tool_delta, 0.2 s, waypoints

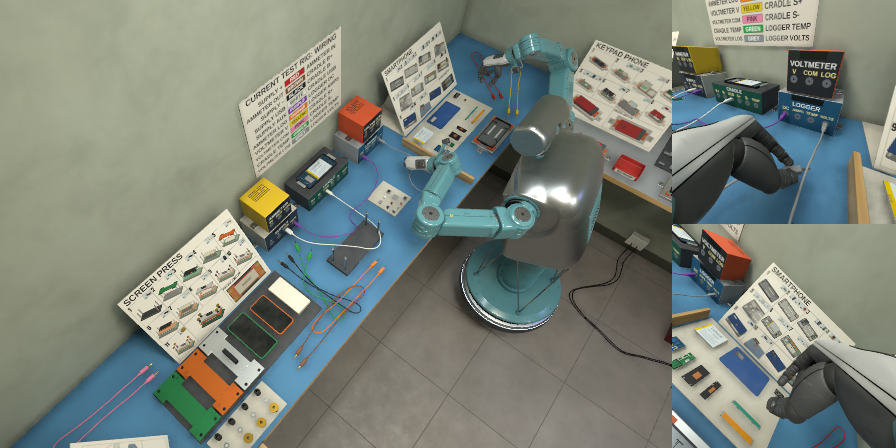R 591 1253 1456, -2 100 -3, -83 0 56, 11, tips 15 28 124, 15 65 125, 6 44 75. L 285 1417 1187, -7 74 67, 99 0 10, 0, tips 13 -34 125, 16 -55 126, 7 -45 63. Base. Camera 1474, -1 85 53, 100 1 0

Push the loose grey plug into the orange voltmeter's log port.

R500500500500500500501t500499500i499500500m500500500 L534483492516503483499t503487497i502513496m500500500 B500500500
